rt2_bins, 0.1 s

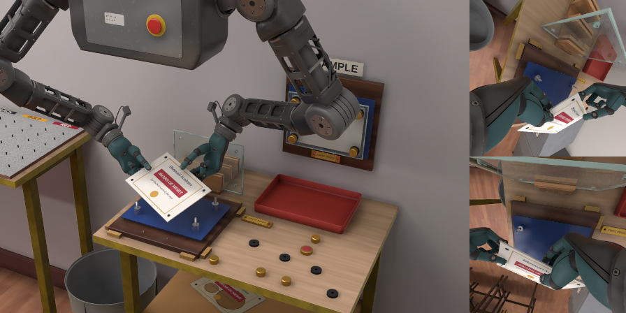R 113 -10 153, -86 47 -21, 19 -9 -98, 16, tips 15 31 124, 25 62 126, 7 63 125, -10 42 58. L 103 102 137, -47 -88 5, -26 19 95, 0, tips 15 -42 124, 22 -54 125, 5 -54 125, -10 -41 58. Base. Camera -1231 -764 1025, 80 36 -47, 42 -91 1

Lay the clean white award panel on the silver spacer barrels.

0 128 128 128 128 128 128 201 128 129 128 128 126 129 128 128 128 128 127 131 128 128 128 128 128 128 255 128 128 128 128 128 128 128 128 128 128 128 128 128 128 128
